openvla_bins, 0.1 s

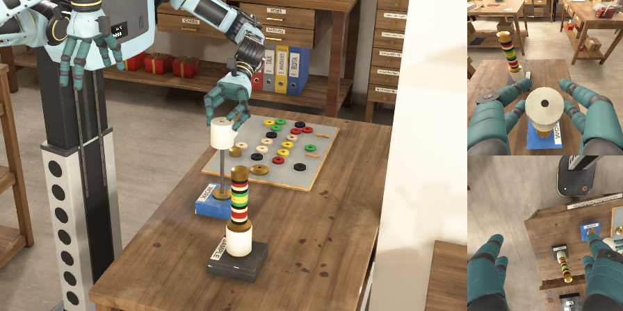R -291 -173 1385, -1 88 47, 52 -40 76, 112, tips 19 -66 131, 19 66 131, -19 66 131, -19 -66 131. L -29 -91 1642, -32 81 -49, -93 -18 31, 36, tips 18 26 131, 19 -26 131, -19 -33 132, -19 33 132. Base. Camera 953, 1 -88 -47

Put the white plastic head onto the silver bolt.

128 128 128 128 128 128 255 128 128 128 128 128 128 128 128 128 128 128 128 128 140 134 128 128 128 83 128 128 128 128 128 128 128 128 128 128 128 128 128 128 128
